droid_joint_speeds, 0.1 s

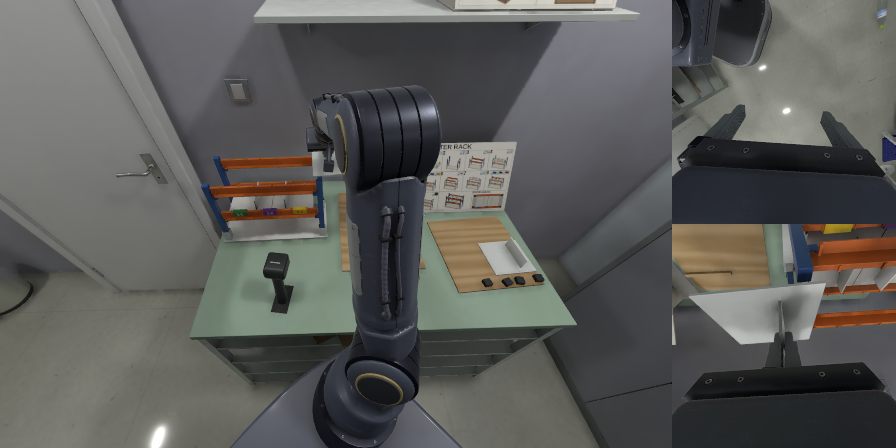R joints -25 20 -61 89 -7 33 11, 512 -509 309, 46 -38 -80, 64 77 0, 3. L joints 43 -29 -22 123 -21 67 -39, 90 441 253, 0 0 -100, -34 94 0, 110. Torso joints 414. Base. Head -45 48. Camera 26 -56 743, 47 -47 -75, -71 -71 0

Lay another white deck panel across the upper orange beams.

[-0.15, 0.50, 0.06, -0.35, 0.10, 0.19, 0.45, 1.00, 0.00, 0.00, 0.00, 0.00, 0.00, 0.00, 0.00, 0.00, 0.000, 0.000, 0.000, 0.00, 0.00, 0.00]
